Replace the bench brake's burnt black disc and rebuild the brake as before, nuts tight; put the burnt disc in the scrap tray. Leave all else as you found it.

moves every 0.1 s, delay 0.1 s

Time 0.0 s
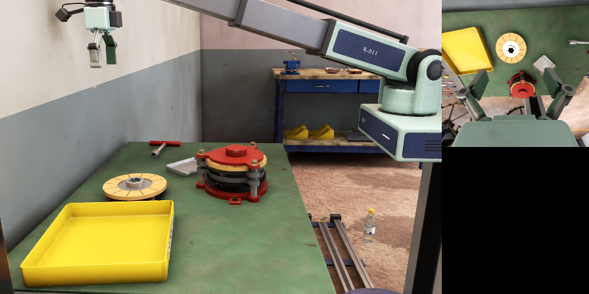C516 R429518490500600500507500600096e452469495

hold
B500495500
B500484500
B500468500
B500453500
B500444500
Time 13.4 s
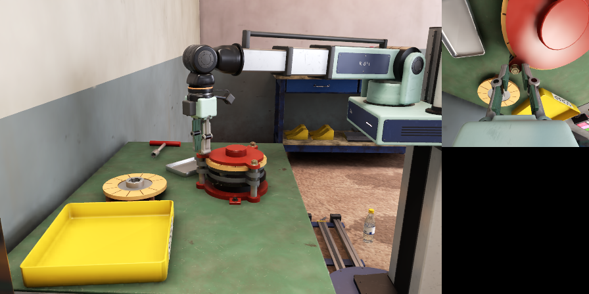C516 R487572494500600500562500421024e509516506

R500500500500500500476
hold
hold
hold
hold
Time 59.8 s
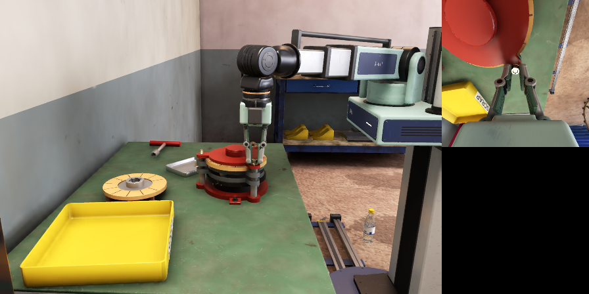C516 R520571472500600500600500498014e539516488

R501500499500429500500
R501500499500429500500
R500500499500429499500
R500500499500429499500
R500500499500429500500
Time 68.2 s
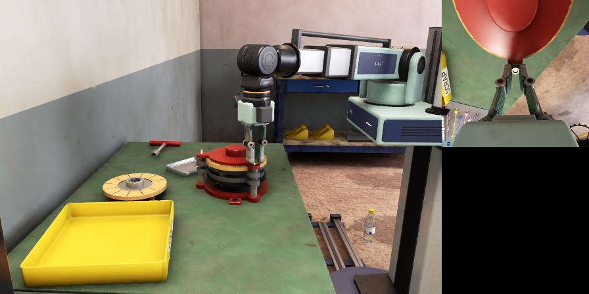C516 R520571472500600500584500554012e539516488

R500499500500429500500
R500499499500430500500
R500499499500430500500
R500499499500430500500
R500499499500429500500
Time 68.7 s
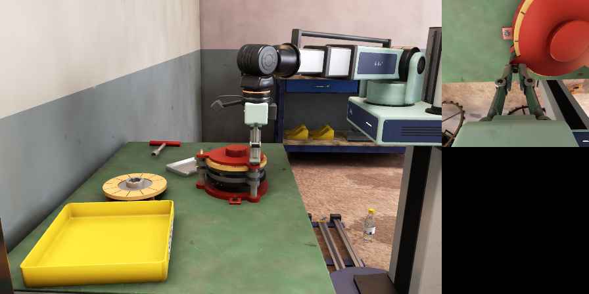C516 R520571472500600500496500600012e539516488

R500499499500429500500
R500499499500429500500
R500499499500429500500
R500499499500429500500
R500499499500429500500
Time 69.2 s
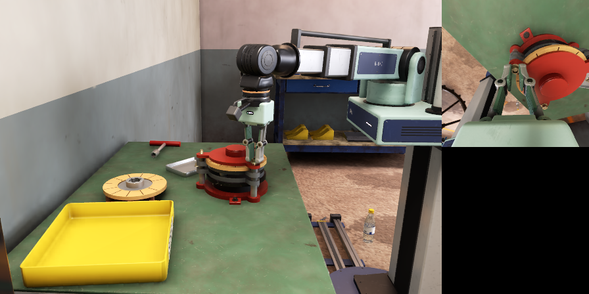C516 R520571472500600500412500547012e539515488

R500499499500430500500
R501499499500430500500
R501499499499429500500
R501499499499429500500
R500500499499429500500
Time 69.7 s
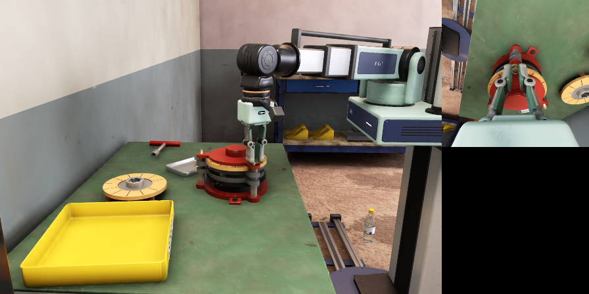C516 R520571472500600500415500447012e539515488

R500500499500430500500
R501500499500429500500
R501500499500429500500
R501499499500429500500
R501499500500441500500
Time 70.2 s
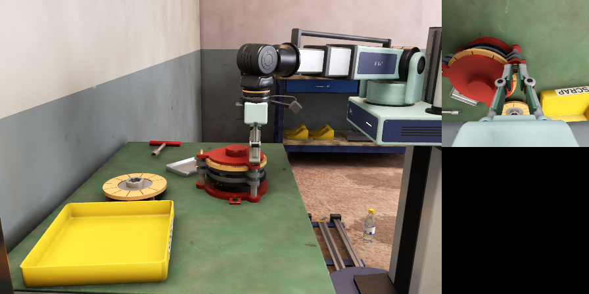C516 R520571472500600500503500400012e539515488

R501499500500458500500
R501499500500477500500
R501498500
R501497500
hold
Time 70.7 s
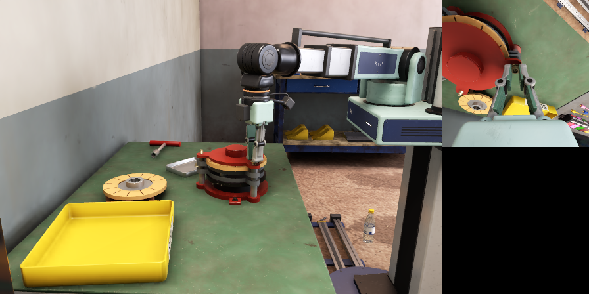C516 R520570472499600500550501413012e539515488

hold
hold
R500493500500500499500
R500486501500502499500
R496478506500513500500
R489476514500527500500
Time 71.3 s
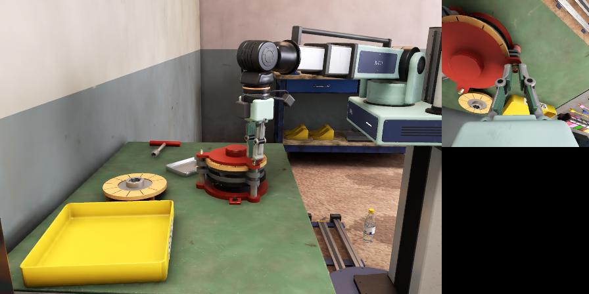C516 R520568472500600500550500413012e539513488

R478482528500540500500
R468490541500548500500
R462496550500552500500
R459499554500553500500
R459500555500553500500
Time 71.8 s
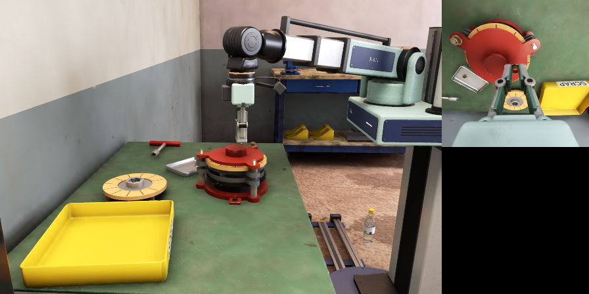C516 R510561484500600500497500400012e531507498

R459501555501554500500
R459500554501554500500
R459500554501554500500
R459502554501554501500
R460505553501556501500
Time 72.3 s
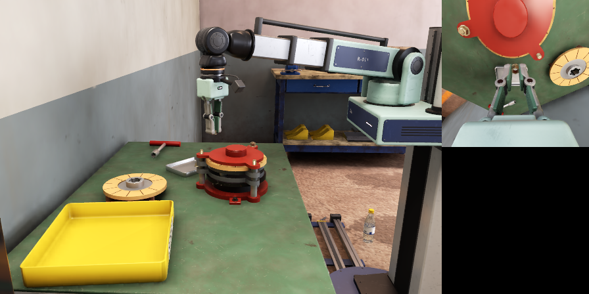C516 R493561508501600500426500433012e515507518

R463515549501559500500
R468526542500562500500
R477541531500563500500
R485553520500561500500
R493558510501556500500
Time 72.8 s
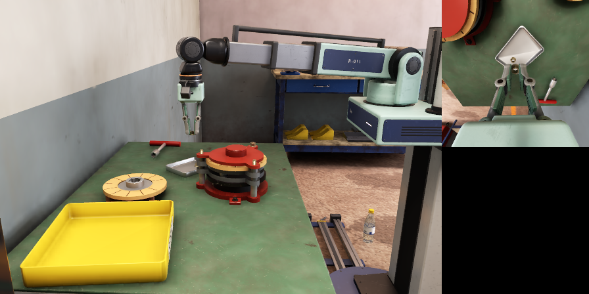C516 R478569528500600499401500514012e501514534

R497557504501549500500
R499547501501534500500
R500535500500519500500
R500523500
R500514500
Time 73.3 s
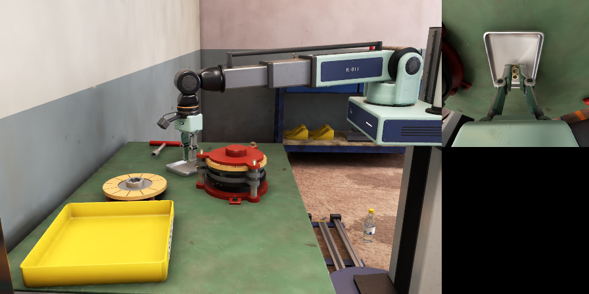C516 R476592530501600500430500571012e499534536

R500508500500501501500
R500503500
hold
hold
R500500499500500500511
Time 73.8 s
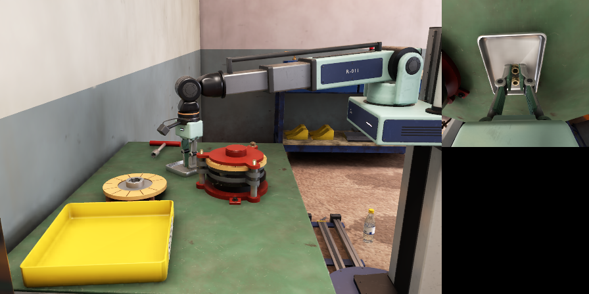C516 R476595530500600500431500572012e500536536

hold
hold
R500500500
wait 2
R500491500
R500481500500503500500
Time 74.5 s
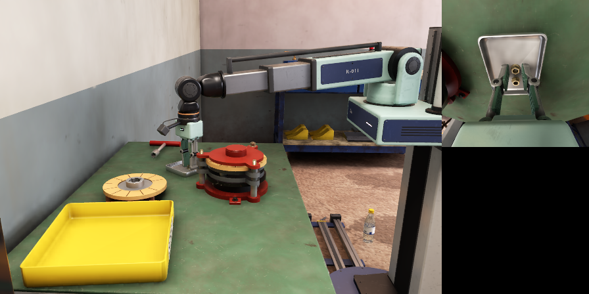C516 R476595530500600500431500572024e500536536

R500465500500520500500
R501454500500539499500
R503447499500556500500
R508447497500563500500
R516453494500567500500
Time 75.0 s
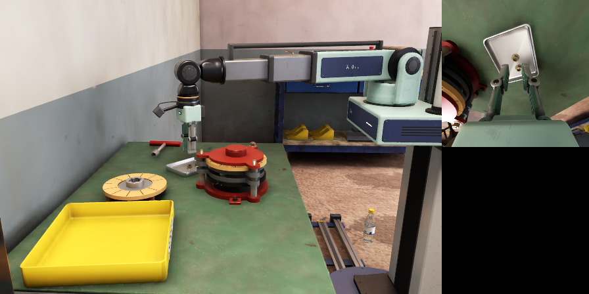C516 R476580530500600500461500592024e500524536

R524461491500568500500
R533472487500568500500
R541481484500568500500
R550490480499568499500
R556495479499568500500
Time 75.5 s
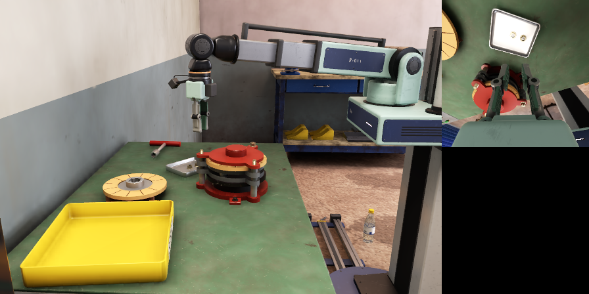C516 R487564526500600500556500583024e511510533

R559498477500568500500
R560500477500568500500
R558502477500567499500
R553503479499564499500
R540507485499554500500
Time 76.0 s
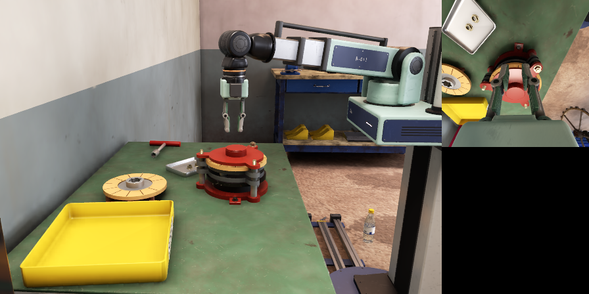C516 R511563516500600500600500498024e534509526

R526510490500541500500
R512509496500525500500
R504505498
hold
hold
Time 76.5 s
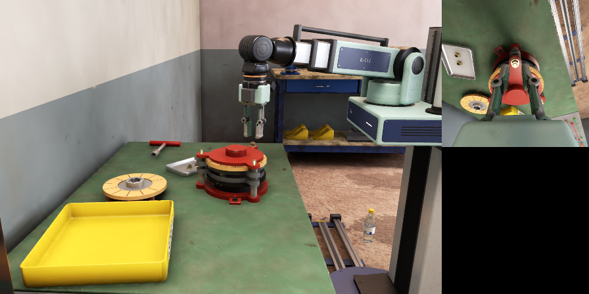C516 R523566512500600500583500445024e545512523

hold
R500504500
R500509500500499500500
R500512500
R500512500
R500510500
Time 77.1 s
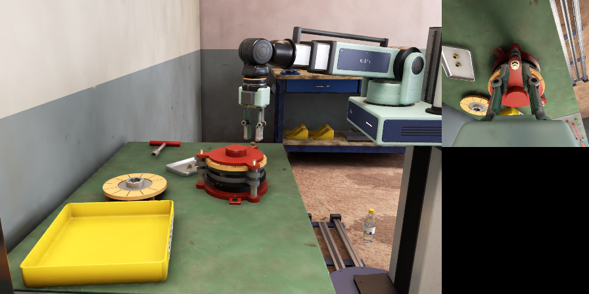C516 R522569512500600500583500445024e545514523

R500509500
hold
R500503500
hold
R500500500500500500476
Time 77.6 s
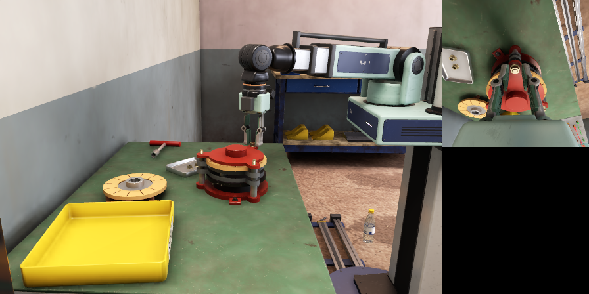C516 R522572512500600500583500445024e545517523

R500500500
hold
hold
hold
hold
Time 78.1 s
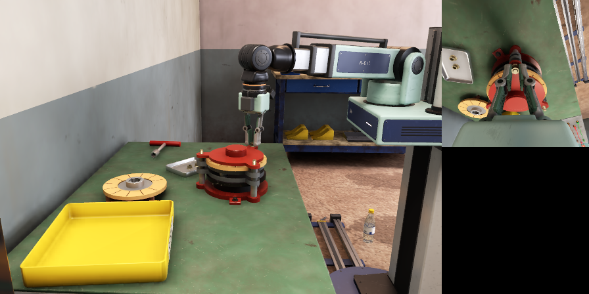C516 R522572512500600500583500445012e545517523

R501500500500477500500
R501500500500453500500
R500500500500435500500
R500500500500430500500
R500500500500429500500
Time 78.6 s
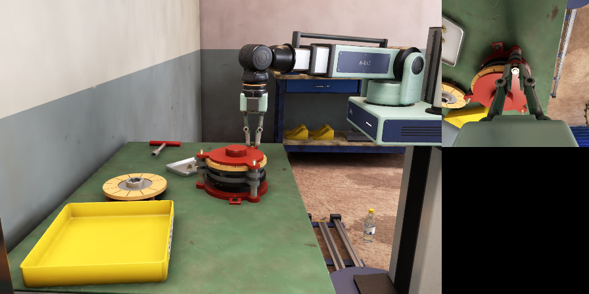C516 R522572512500600500600500493012e545517523

R500500500500429500500
R500500500500429500500
R500500500500430500500
R500500500500430500500
R500500500500429500500
